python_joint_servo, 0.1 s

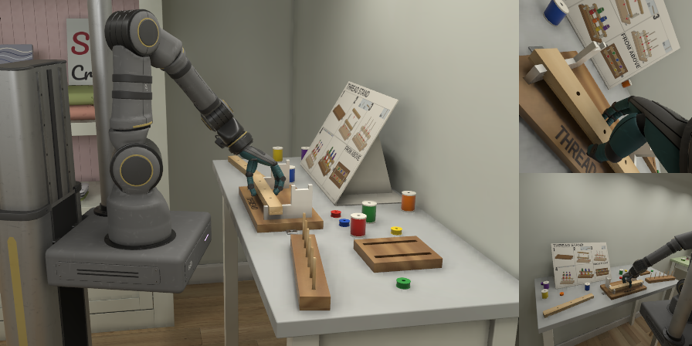R joints -18 -4 43 138 -57 40 86, 298 232 50, 8 -23 -97, 96 26 2, 41, tips 12 13 104, 20 66 106, 5 66 105. Torso joints 495. Base. Camera 455 -1139 465, -12 96 -26, 99 12 0
arm.servo_j([-0.317, -0.072, 0.755, 2.409, -0.993, 0.700, 1.493])
arm.gripper.move(0.041)
arm.move_thumb(0.012, 0.013, 0.104)
arm.move_index(0.020, 0.066, 0.106)
arm.move_middle(0.005, 0.066, 0.105)
torso.move(0.495)
base.move(0.000, 0.000, 0.000)

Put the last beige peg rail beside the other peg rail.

arm.servo_j([-0.322, -0.109, 0.743, 2.398, -0.928, 0.703, 1.423])
arm.move_middle(0.005, 0.067, 0.105)
